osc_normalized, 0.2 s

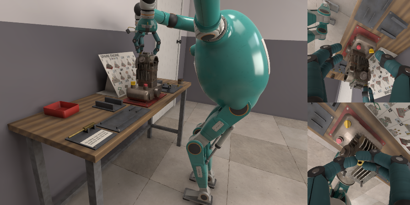R 468 136 975, 0 0 -100, 69 -73 0, 2, tips 0 -10 130, 12 3 128, -12 14 131. L 327 326 1003, 11 -24 -97, 91 42 0, 63, tips 0 41 145, 12 -39 147, -12 -39 147. Base. Camera -89 1158 1063, 38 -86 -33, -91 -42 4

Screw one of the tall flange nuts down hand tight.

[0.004, -0.011, 0.001, 0.005, 0.006, -0.713, 1.00, 0.000, 0.000, 0.000, 0.000, 0.000, 0.000, 0.000, 0.000, 0.000, 0.000, 0.000, 0.000, 0.000, 0.000, 0.000, 0.00, 0.000, 0.000, 0.000, 0.000, 0.000, 0.000, 0.000, 0.000, 0.000, 0.000, 0.000, 0.000]
